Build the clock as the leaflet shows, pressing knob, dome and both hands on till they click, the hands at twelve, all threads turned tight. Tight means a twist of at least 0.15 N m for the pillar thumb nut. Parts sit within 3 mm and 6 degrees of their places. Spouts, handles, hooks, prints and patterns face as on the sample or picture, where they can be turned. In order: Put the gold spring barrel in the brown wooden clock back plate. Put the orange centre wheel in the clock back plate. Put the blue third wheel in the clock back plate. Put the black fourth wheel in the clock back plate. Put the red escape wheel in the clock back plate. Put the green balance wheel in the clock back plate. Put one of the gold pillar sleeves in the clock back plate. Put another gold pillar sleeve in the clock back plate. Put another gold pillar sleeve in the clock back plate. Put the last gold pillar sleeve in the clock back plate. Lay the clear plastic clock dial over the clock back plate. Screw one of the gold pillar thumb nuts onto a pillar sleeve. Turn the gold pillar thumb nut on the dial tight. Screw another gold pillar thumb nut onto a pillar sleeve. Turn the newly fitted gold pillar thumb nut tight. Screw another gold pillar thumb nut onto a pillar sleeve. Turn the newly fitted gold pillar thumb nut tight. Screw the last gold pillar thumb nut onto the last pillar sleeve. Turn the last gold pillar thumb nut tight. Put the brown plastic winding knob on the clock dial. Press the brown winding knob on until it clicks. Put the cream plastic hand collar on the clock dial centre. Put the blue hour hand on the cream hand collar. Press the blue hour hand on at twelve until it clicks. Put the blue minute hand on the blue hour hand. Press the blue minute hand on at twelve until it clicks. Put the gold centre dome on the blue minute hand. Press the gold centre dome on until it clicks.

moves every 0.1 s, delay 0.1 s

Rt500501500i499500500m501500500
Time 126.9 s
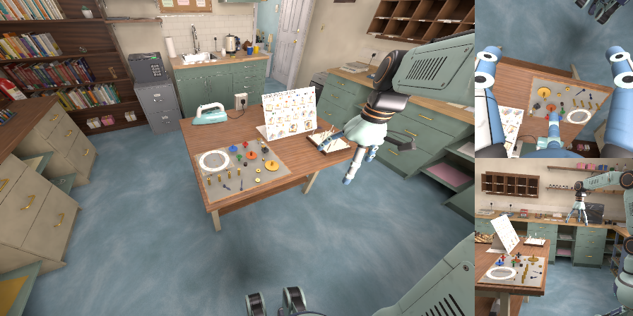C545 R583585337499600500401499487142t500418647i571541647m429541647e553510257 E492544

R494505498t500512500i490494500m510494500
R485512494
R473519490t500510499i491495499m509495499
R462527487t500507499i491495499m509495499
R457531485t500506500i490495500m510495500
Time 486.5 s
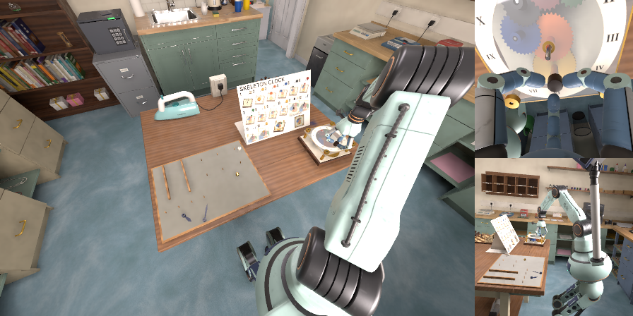C556 R621645375500600500594500465026t500478633i519510632m482510632e578536316 E476555

hold
Rt500505500i496498500m504498500
R500503500
R500505500t500505500i496498500m504498500
R500504500t500504500i500501500m504498500
Rt500499500i500500501m501500500
Rt500499499i498499499m502499499
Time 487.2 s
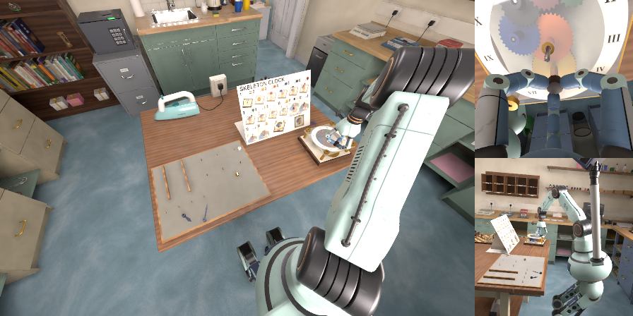C555 R621646375500600500594500465018t500484633i516509632m485508633e578536317 E476555

hold
R500501500
R500499500
hold
R500498500
hold
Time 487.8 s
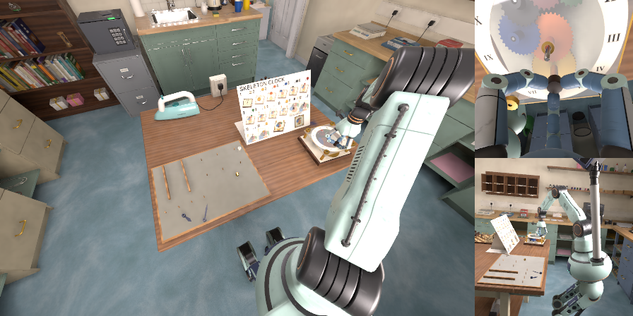C556 R621646375500600500594500465019t500483632i516509632m485508632e578536317 E476555

hold
hold
R496491497500499500500i499499499m501500499
R489482492500497500500t500498501i501501500m498501500
R473485481500494500500t500495501i503502500m495503501
R459493472500490500500t500495501m494503501
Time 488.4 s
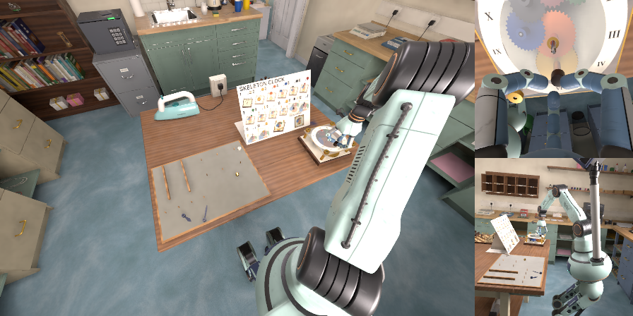C556 R619642374500600500595500467018t500482632i516509632m486508632e575533314 E476555

R448499471500487500500t500496500
R444502475500485500500
R441505481499483500500
R440506487499482501500
R439507493499481501500
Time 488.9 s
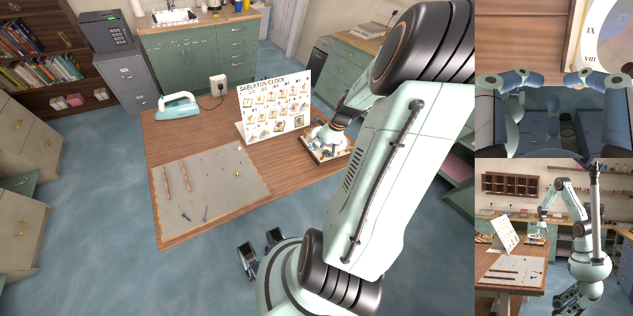C555 R591641361501600500600499492029t500477633i519511633m480511633e560520304 E476555

R440508499500480501500
R440508504500479501500
R440509508500479501500
R440509513500479501500
R440509516500480501500
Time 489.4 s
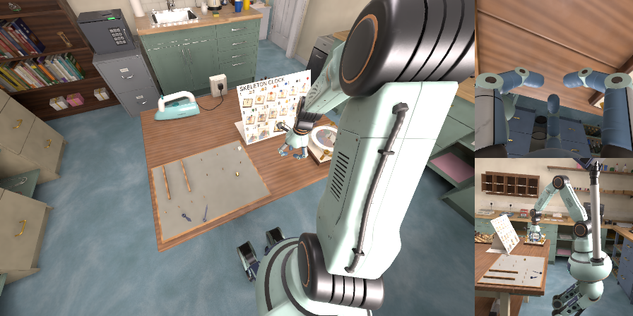C556 R558646361501600500596499530029t500477633i519511633m480511633e547519303 E476555

R441510519500481501500
R441510522500481501500
R443511524500482501500
R445512526500485501500
R447513527500487501500
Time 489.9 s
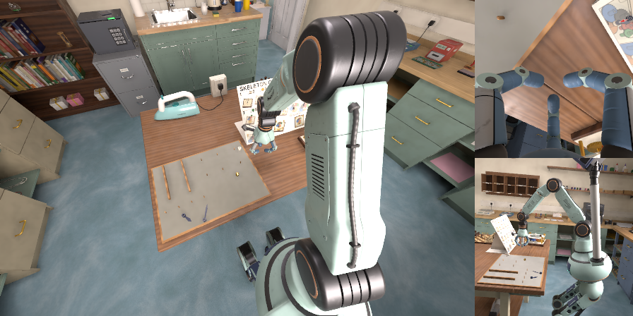C556 R526651371500600500579500562029t500477633i519511633m480511633e535526311 E476555

R453513525500489501500
R465513519501493501500
R478512513501497501500
R489507507
hold
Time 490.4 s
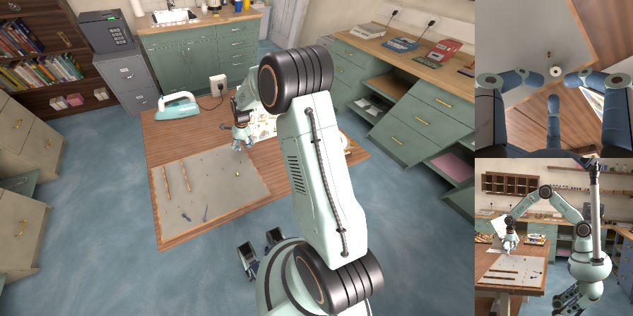C556 R504658382500600500567500574029t500477633i519511633m480511633e524538320 E476555

hold
R501500500500500500500
hold
R500501500t500506500i495497500m505498500
R500506500
R500513499t500505500m505498500
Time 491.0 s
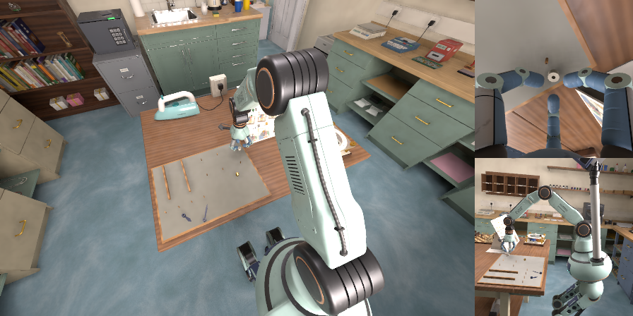C556 R503659383500600500567500574025t500480633i517510633m482510633e524540321 E476555

R499516500t500504500i495497500m505497500
R499515500t500503500i495497500m505497500
R500509500t500503500i495497500m505497500
Ri499500500m501500500
Rt500501499i497499498m504498497
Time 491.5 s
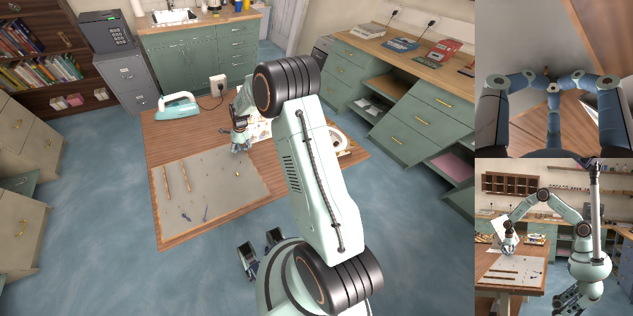C556 R503665383500600500567500574014t500485633i512507634m487508634e523543323 E476555

R500501500t500503497i494497495m506496495
Rt500505496i492495494m508494494
hold
R500499500i494496495
R500495500
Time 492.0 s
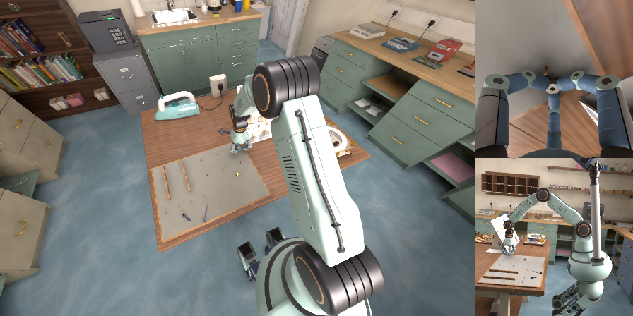C556 R503666383500600500567500574012t500485632i511507632m488507633e523543324 E476555

R501489500i494496496
R505478497
R512469494
R526464488
R538464483
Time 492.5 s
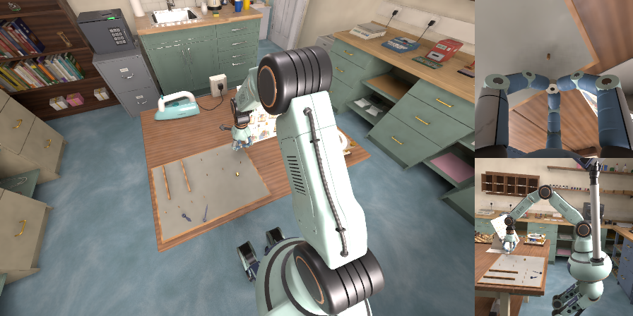C556 R506656382500600500567500574012t500485632i511507632m488507633e525537319 E476555

R546469480
R551473479
R554478480
R555482482
R557485484
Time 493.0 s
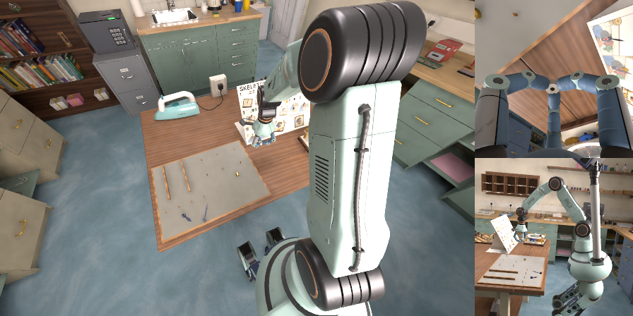C555 R531640371499600501567500574012t500485632i511507632m488507633e537521305 E476555

R559487487499501499500
R560489491
R561491494i494495496m506494495
R560493499
R561494504
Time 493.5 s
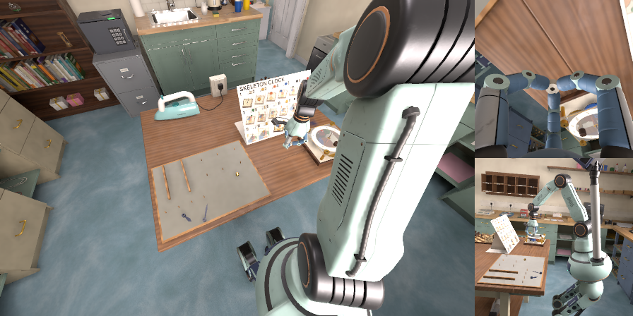C556 R562633365499600500568500574012t500485632i511507632m488507632e548516299 E476555

R561496510
R560498515
R558500522500501499500
R555502527
R551505533
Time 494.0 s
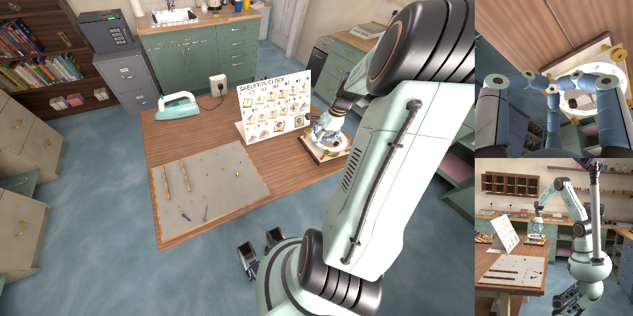C555 R595631371499600500568501574012t500484632i511506632m488507632e562522306 E476555

R547509536
R534514529
R520517520
R509511510
R503504503
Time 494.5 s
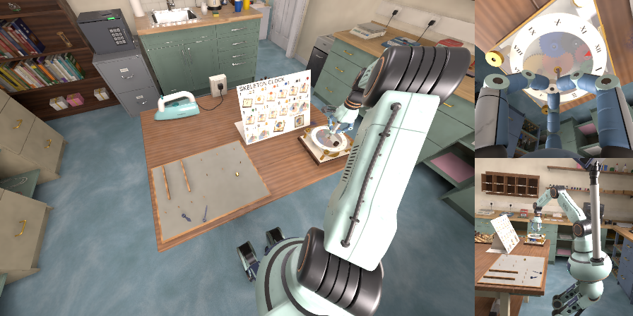C556 R616637386499600500568501573012t500484632i511506632m488507632e575538319 E476555

hold
hold
R498501502
R497503503
R500504502
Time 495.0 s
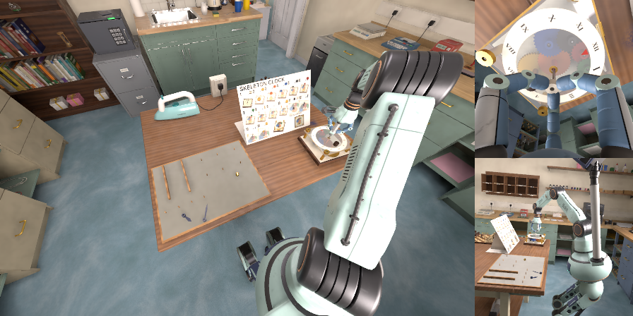C556 R617638387500600500568500573012t500484632i511506632m488507632e576539320 E476555

R503505500
R502505500i495495496m506494495
R500504500
R499502500
hold
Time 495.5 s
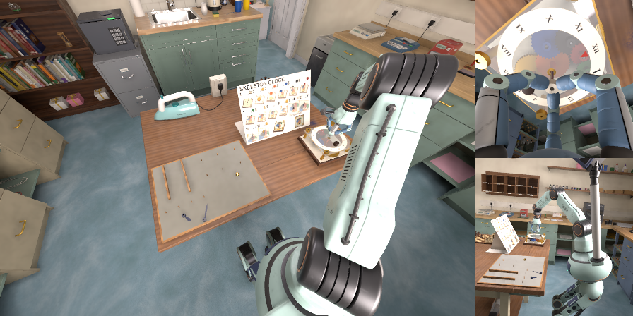C556 R617640387500600500568500573012t500484632i511506632m488506632e576540321 E476555

hold
R500510500
R499520499
R499520499
R499514499
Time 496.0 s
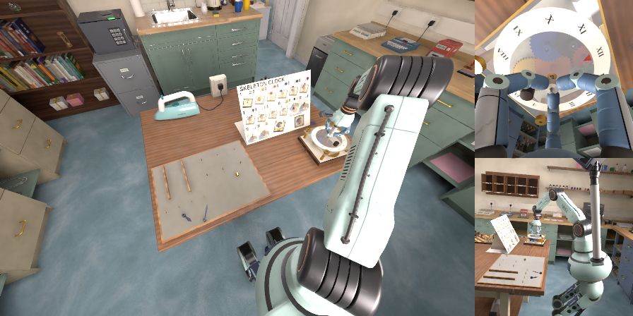C556 R617645387500600500568500573012t500484632i511506632m488506632e577542322 E476555

hold
hold
hold
R500500499500499500500t500503498i497498498m503497498
R500499499500498500500t500499500i499500500m501500500
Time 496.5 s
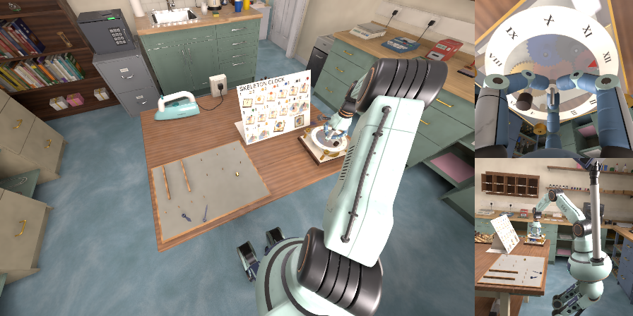C556 R617648387500600500568500573012t500484632i511506632m487506632e577543323 E476555

R499499500500498500500t500498500i502501500m498501500
Rt500496500i504502500m496502500
hold
Rt500498500
R500498500t500498500i504502500m497502500
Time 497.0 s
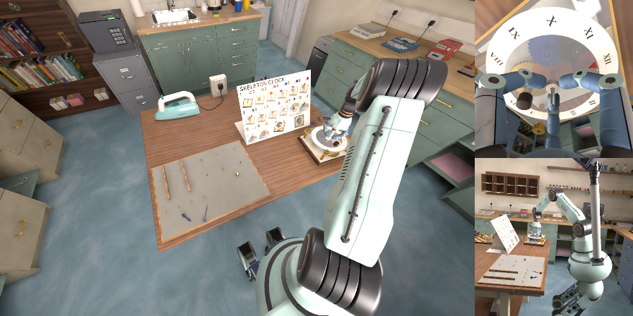C556 R617648387500600500566500575020t500480632i515508633m484509633e577543323 E476555

R500487500i503502500
R498475498500499500500
R485470491500496500500
R470471483500492500500i501501500
R456482476500487500500
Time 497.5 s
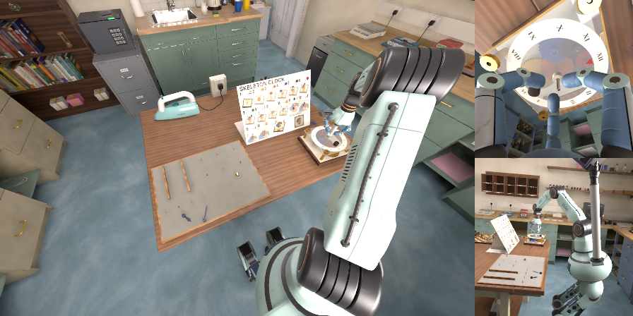C556 R612638384500600501563500578026t500479632i518510633m481510633e574537319 E476555

R447494472499482500500
R444501470499479500500
R444503469499477501500
R444503469499475501500
R444504469499474501500
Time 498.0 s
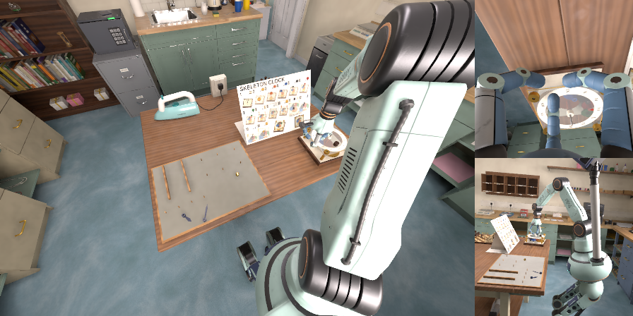C556 R583636369500600500530499595027t500478632i519511633m481510633e558521306 E476555

R444505469499472501500
R444505470499471500500
R444505470500469500500
R443506469499468501500
R445506469499468501500
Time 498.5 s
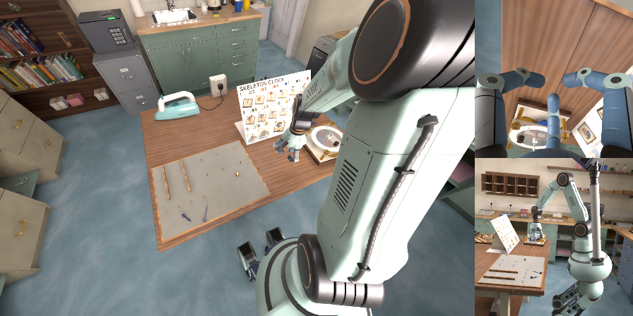C556 R552638352501600501475500597027t500478632i519511633m481510633e545513294 E476555

R445506470499468501500
R444507470499467501500
R442507470499467501500
R443507470499467501500
R443508469500467501500
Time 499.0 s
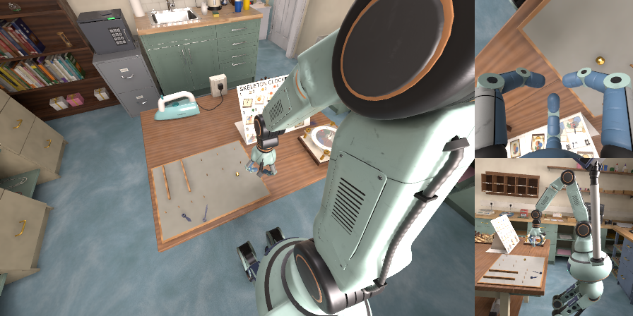C556 R521642335501600500423501564027t500478632i519511633m481510633e537510285 E476555

R444508470500469502500
R443508470499469501500
R443509470499470501500
R442510470499471501500
R443510470499473501500
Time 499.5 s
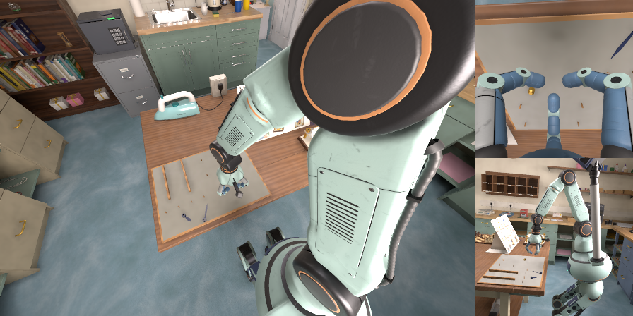C556 R491647319501600501401501511027t500478632i519511633m481510633e527512284 E476555

R442510470499474501500
R443511470499476501500
R443513470499478501500
R445514471500481501500
R449514474500484501500
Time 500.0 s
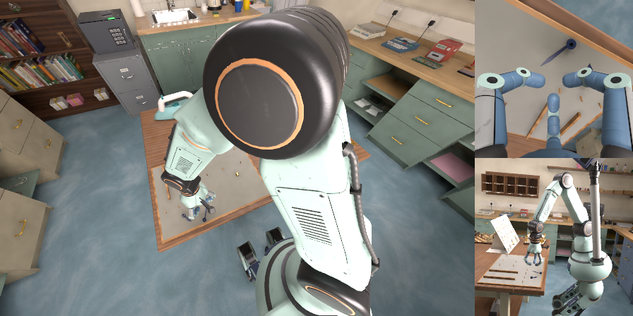C556 R460653302501600500406501465027t500478632i519511633m481510633e509519284 E476555

R461514480499490501500
R474513487499495501500
R487508494
hold
R499500500
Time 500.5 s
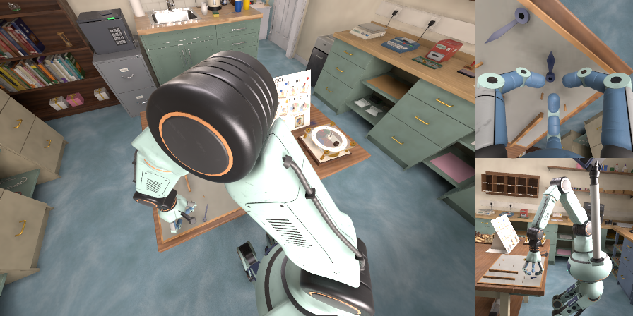C556 R445658294500600500412500453027t500478632i519511633m481510633e496526282 E476555

hold
R500501501500498500500t500505500i495498500m505498500
R501507504500491500500
R501514506500485500500t500505500i495497500m505498500
R501517504500489500500t500504501i496497500m505497500
R500514501t500503500i496497500m505497500
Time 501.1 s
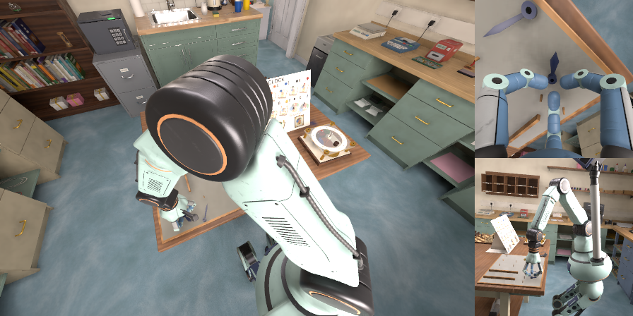C556 R445661296500600500418500442017t500483632i514509633m486509633e494528284 E476555

R500509500t500504500i495497500m505497500
Rt500502500i495497500m500500499
Rt500501499i498499498m502498498
R500502500t500503497i495497495m505497496
Rt500505497i493496494m508495495
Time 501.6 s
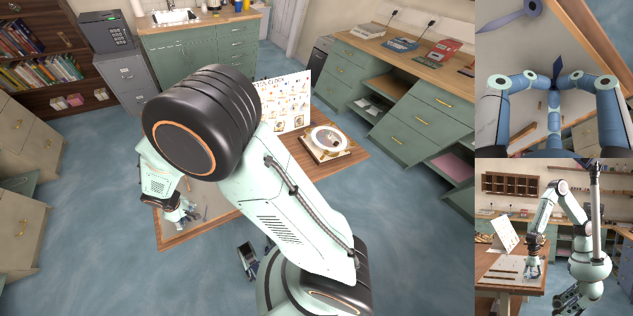C555 R445665296500600500420500440010t500486633i511506633m489507633e492530285 E476555

hold
Rt500504498
R500496501
R503490502500501500500
R514485507500505500500
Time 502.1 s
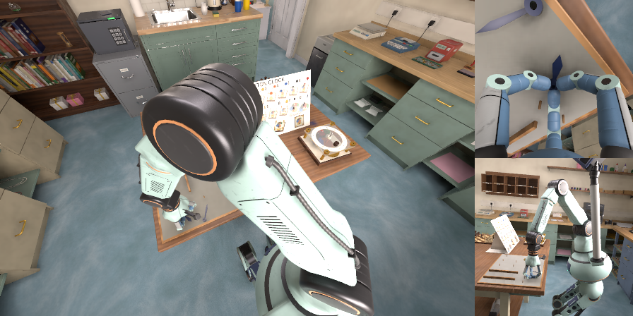C556 R445664296500600500420500440009t500486632i511506632m490506632e492530285 E476555

R528482514500511500500
R541482523500518500500
R550484528500524500500
R555486530500529500500
R556487530500531499500
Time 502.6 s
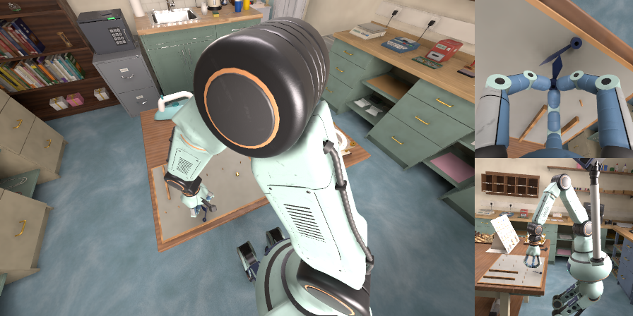C556 R465655307499600500405499468009t500486632i511506632m490506632e506521286 E476555

R555488529500533499500
R554489529500536499500
R555489530500538499500
R557489531500540499500
R555490530500541499500
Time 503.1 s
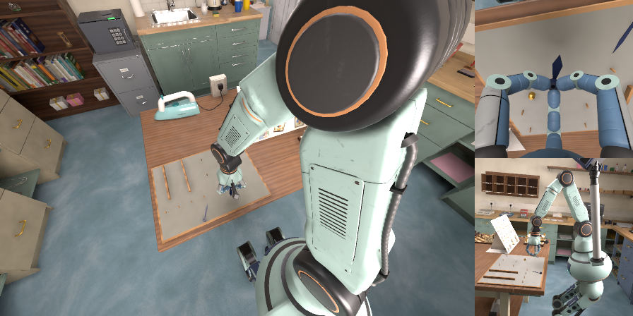C556 R496649323499600500406499533009t500486632i511506632m490506632e525514287 E476555

R555491530500543499500
R555491530500543498500
R556491530500544498500
R557491531501545499500
R557492532501545499500
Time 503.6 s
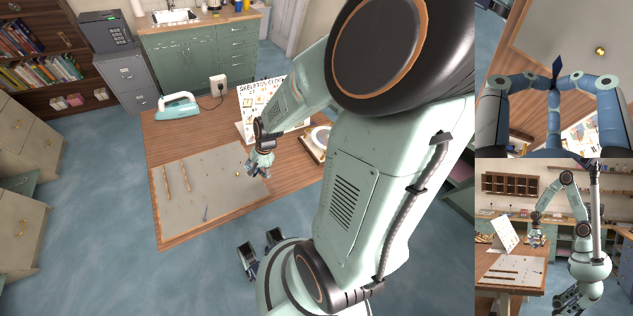C556 R526644338499600499459500591009t500486632i511506632m490506632e536511288 E476555

R556492531500545499500
R556492531500545499500
R557493531500544498500i494495496
R556493531500542498500
R557494531500541499500
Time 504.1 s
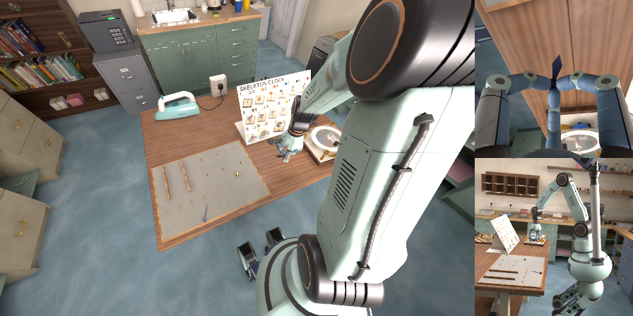C555 R557639355499600500540501592009t500486632i511506632m490506632e545514295 E476555

R556494531501539499500
R557494532501538499500
R555495530500535499500
R556496531500533499500
R557496531500531499500
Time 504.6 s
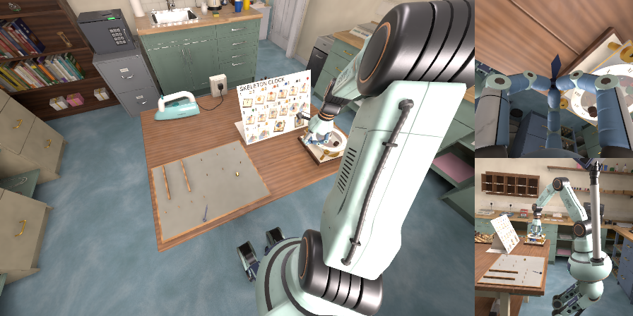C556 R587636371499600499590501543009t500486632i511506632m490506632e557521306 E476555

R557498531501527499500
R555500530501524499500
R542506523500516499500
R530511516500508499500
R515509509501503499500
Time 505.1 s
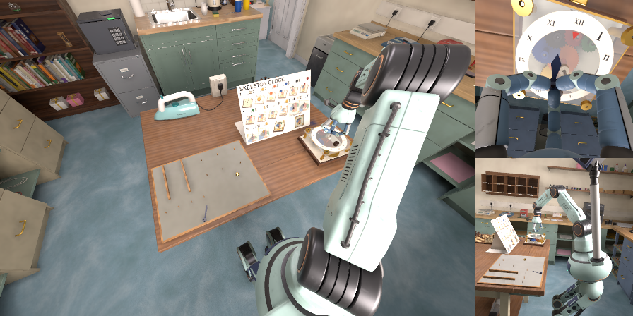C556 R614637385499600499600501503009t500486632i511506632m490506632e573536318 E476555

Ri493496495m505495495
hold
hold
R500498501500503500500
R500498502500506500500
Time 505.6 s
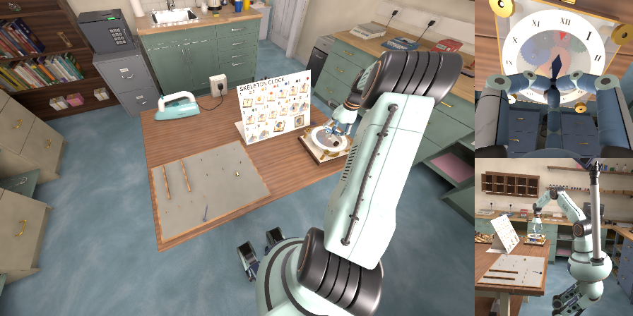C556 R617638387500600500600500500009t500486632i511506632m490506632e576539320 E476555

R500501500
R501504497
R501504498
R500504500
hold
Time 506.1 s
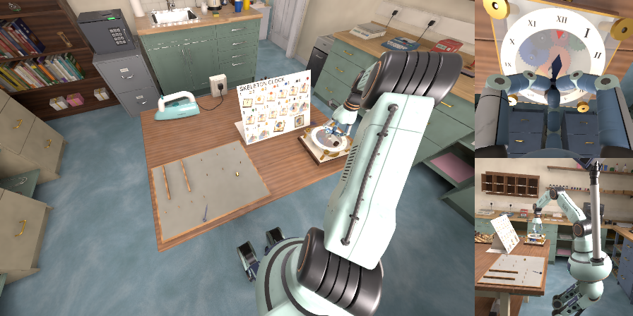C556 R617639387500600500600500496009t500486632i511506632m490506632e576539320 E476555

hold
hold
R499506500
R499512500
R499512500
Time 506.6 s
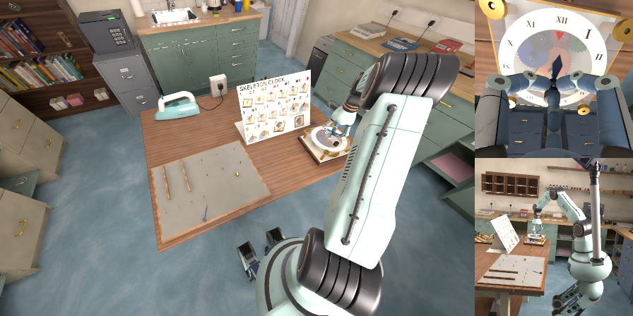C555 R617641387500600500600500496009t500486632i511506632m490506632e576540320 E476555

R498509500
R498505500
hold
hold
R499501500500498500500
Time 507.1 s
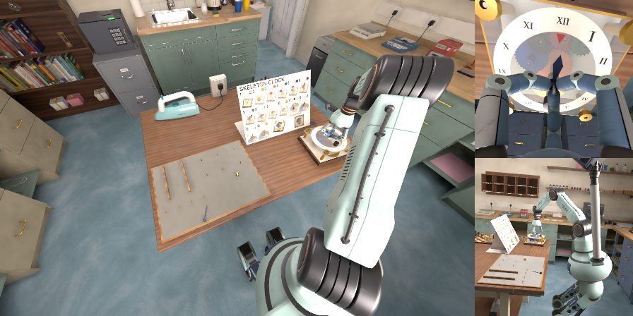C556 R617644387500600500600500496009t500487632i510506632m490506632e577541321 E476555

R499501500500496500500
R499501500500496500500
hold
hold
Rt500503498i496496496m505496496
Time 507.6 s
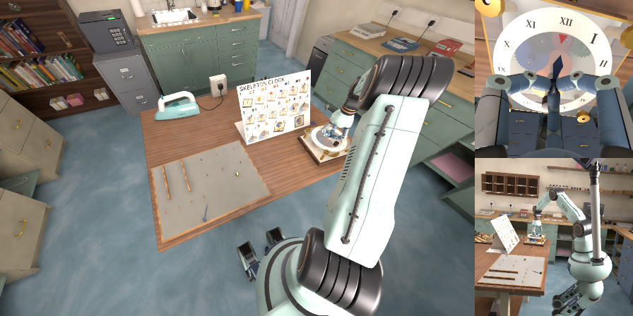C556 R617644387500600500600500500009t500487632i510506632m490506632e577541321 E476555

Rt500501500i498498499m502499499
Rt500499500i501501500m499501500
Rt500496500i503502500m497502500
Rt500495500i504502500m496502500
Rt500497500
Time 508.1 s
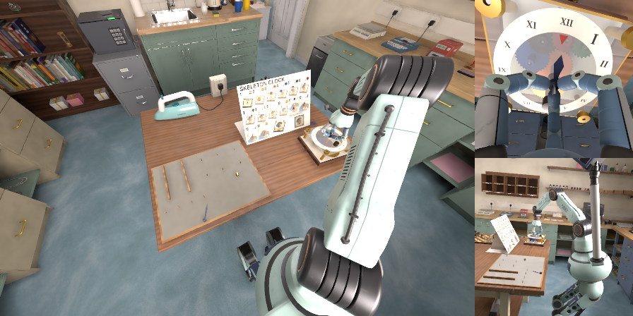C556 R617644387500600500600500500014t500484632i512508632m488507633e577541321 E476555

Ri503501500m497501500
Rm498501500
R500499499
Rt500499500
R500499500
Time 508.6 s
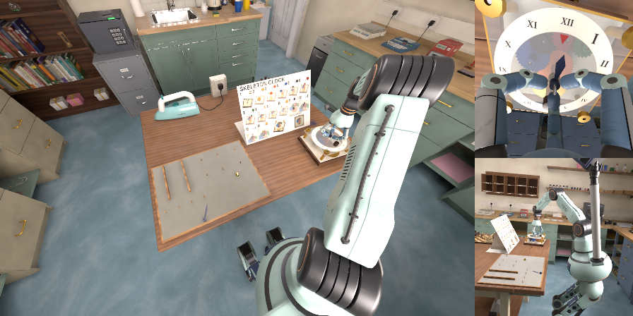C556 R617644386500600500600500500020t500482632i516509632m484509633e577541321 E476555

R500498500
R500497500t500500501
R500497500
R500497500
hold
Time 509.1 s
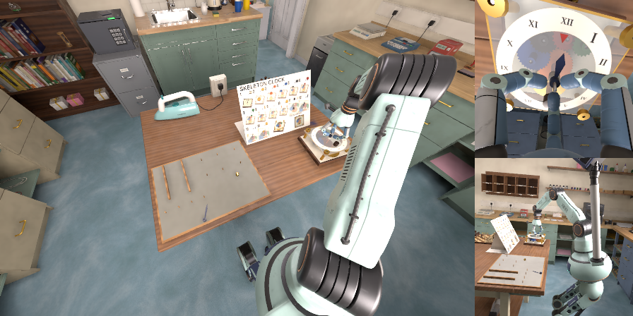C556 R617643387500600500600500500020t500481633i516509632m484509633e576540321 E476555

hold
hold
R499503500t500505500i496498500m504498500
R499506500
R500507500t500505500i496498500m504497500
R500506500t500505500i496498500m505497500
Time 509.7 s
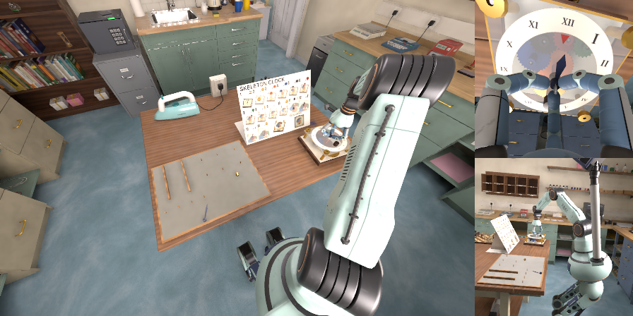C556 R617644387500600500600500500013t500486633i513508633m487508633e576541321 E476555

R500504500t500504500i500500501
Rt500500499i499499500m502499499
Rt500502497i496498497m504498496
Rt500504496i493496495m507496494
Ri493496496
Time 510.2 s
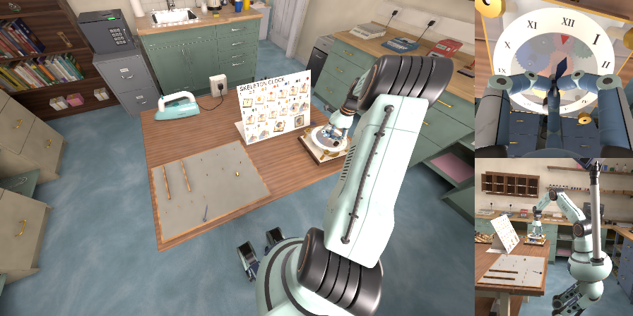C555 R617645387500600500600500500009t500488632i512507632m489506632e577541321 E476555

hold
hold
R500501500500496500500i493497496
R500501500500492500500
R499501500500494500500
hold
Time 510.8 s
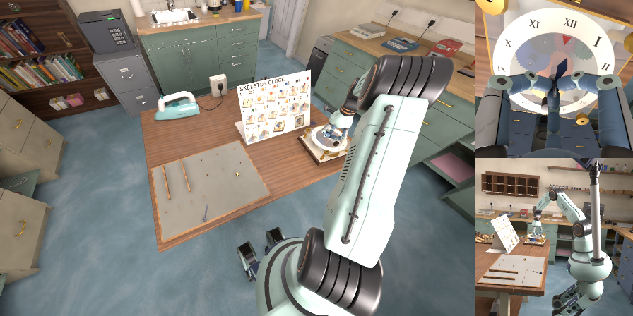C556 R617645387500600500600500506009t500488632i512507631m489506632e577541321 E476555

R500501500
hold
Rt500503499i495497497m505498497
Rt500501499i498499499m502499499
Rt500499500i501501500m499500500
Rt500497500i503502500m497502500
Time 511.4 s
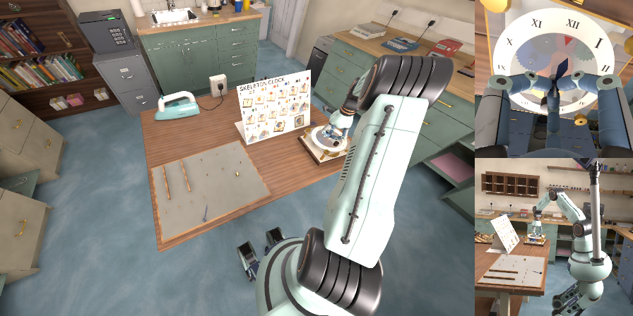C556 R617645387500600500600500508010t500488632i512507631m488506632e577541321 E476555

Rt500496500i504502500m497502500
hold
Rt500497500i501501500
Ri501500501m499501500
hold
